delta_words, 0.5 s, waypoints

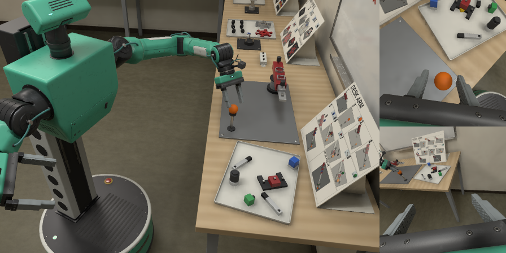R -322 589 517, 85 44 28, 25 12 -96, 110. L 192 789 1130, 27 83 -48, -86 -1 -51, 54. Base. Camera 938, 0 63 78, 100 -1 0

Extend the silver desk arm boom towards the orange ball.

R right 0 L right 79 up 44 away 69 tipnear 1 ccw 10 B500500500
